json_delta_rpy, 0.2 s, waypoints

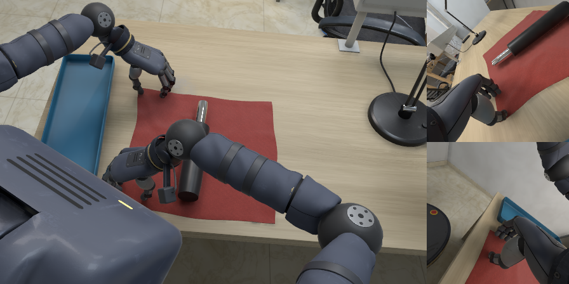R 346 178 18, -2 3 -100, -45 89 3, 40, tips 15 20 124, 21 74 125, 4 74 125, -12 75 122, -28 77 110. L 607 315 18, 1 -3 -100, -45 89 -3, 40, tips 15 -19 125, 21 -74 126, 4 -74 125, -13 -75 122, -27 -77 109. Camera 30 -152 821, 53 26 -81, 52 -85 7

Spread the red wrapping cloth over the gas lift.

{"right": {"position": {"x": 0.1, "y": 0.1, "z": -1.1}, "grip": 0.42, "thumb": {"thumb_x": 0.1, "thumb_y": -0.3, "thumb_z": 0.0}, "index": {"index_x": 0.0, "index_y": 0.2, "index_z": -0.6}, "middle": {"middle_x": 0.0, "middle_y": 0.7, "middle_z": 0.2}, "ring": {"ring_x": 0.0, "ring_y": 0.5, "ring_z": 0.0}, "little": {"little_x": 0.1, "little_y": 0.6, "little_z": 0.0}}, "left": {"position": {"x": -0.3, "y": -0.3, "z": -1.8}, "rotation": {"roll": 0.1, "pitch": -0.2, "yaw": -0.8}, "thumb": {"thumb_x": 0.0, "thumb_y": -0.1, "thumb_z": 0.0}, "index": {"index_x": 0.0, "index_y": -0.2, "index_z": 0.0}, "middle": {"middle_x": 0.0, "middle_y": -0.3, "middle_z": -0.2}, "ring": {"ring_x": 0.0, "ring_y": 0.3, "ring_z": -0.1}, "little": {"little_x": -0.2, "little_y": 0.1, "little_z": -0.1}}}
